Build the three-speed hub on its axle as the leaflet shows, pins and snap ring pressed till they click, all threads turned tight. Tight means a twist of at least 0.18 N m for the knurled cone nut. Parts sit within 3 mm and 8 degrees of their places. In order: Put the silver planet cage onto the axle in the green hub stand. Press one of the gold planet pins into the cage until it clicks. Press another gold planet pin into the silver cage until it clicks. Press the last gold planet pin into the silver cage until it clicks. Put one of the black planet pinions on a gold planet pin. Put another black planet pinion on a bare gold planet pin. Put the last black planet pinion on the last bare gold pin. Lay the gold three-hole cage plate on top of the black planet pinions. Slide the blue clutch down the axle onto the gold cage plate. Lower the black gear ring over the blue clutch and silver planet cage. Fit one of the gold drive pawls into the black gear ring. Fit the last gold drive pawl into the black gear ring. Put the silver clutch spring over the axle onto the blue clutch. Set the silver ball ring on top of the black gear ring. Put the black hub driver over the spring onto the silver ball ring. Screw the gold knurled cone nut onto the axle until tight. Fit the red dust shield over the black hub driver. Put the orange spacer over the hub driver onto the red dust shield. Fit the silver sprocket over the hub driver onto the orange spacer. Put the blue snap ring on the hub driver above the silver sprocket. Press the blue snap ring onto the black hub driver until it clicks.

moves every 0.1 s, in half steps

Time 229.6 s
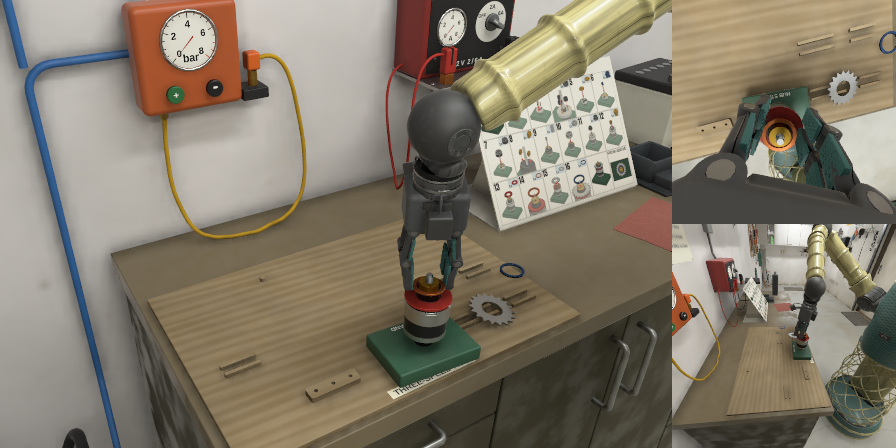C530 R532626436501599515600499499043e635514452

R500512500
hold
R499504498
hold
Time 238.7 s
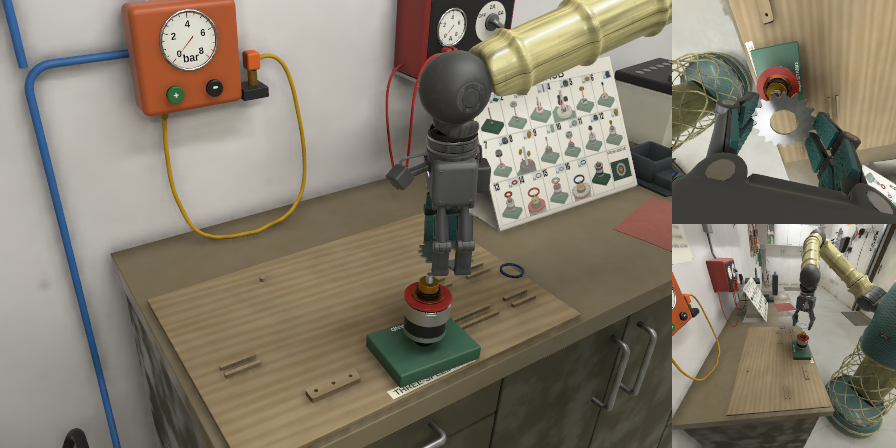C530 R538617436505600501501499600072e647525461

R461524471
R478530481
R492530492498500501500
R499520498
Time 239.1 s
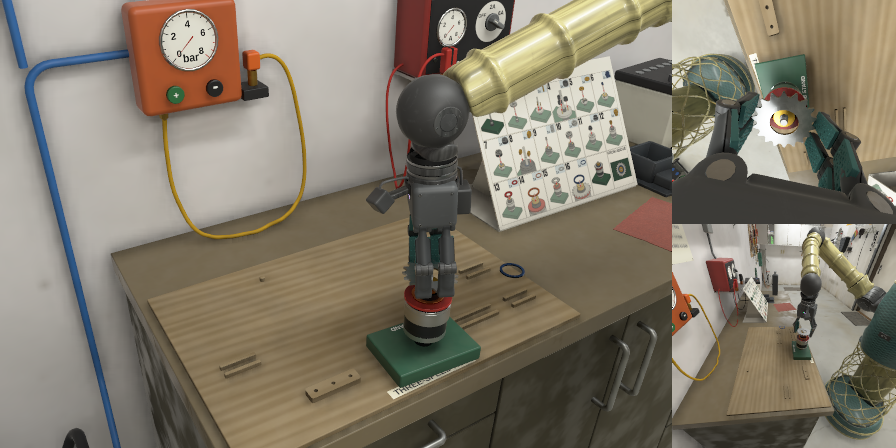C530 R532623431507600500501500600072e637524460

hold
hold
hold
hold
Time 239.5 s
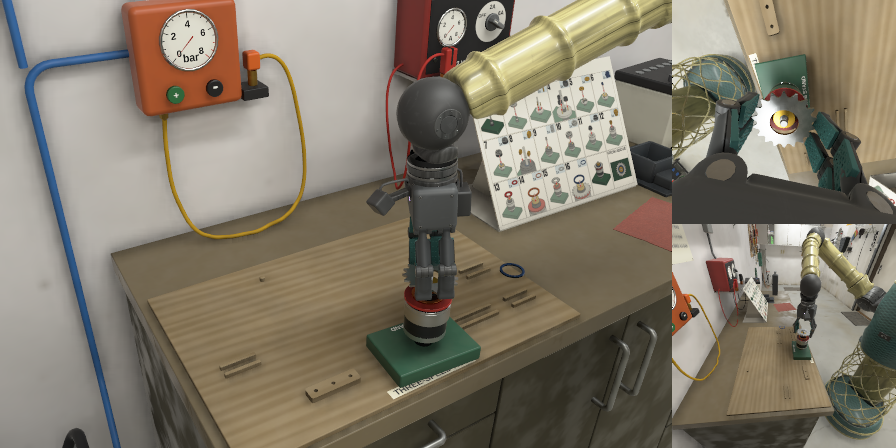C530 R532624431507600499501501600072e637524460

hold
R500500500
hold
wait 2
R499512498499500498500
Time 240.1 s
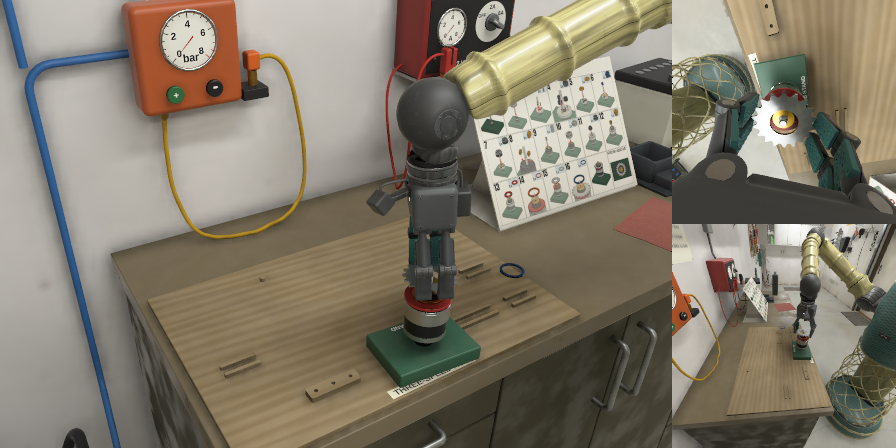C530 R532624432507600499501501600072e637524460

R499524496e483510507
R498520499e487510506
R498510501e494506502
R500508500500500500500e494504502
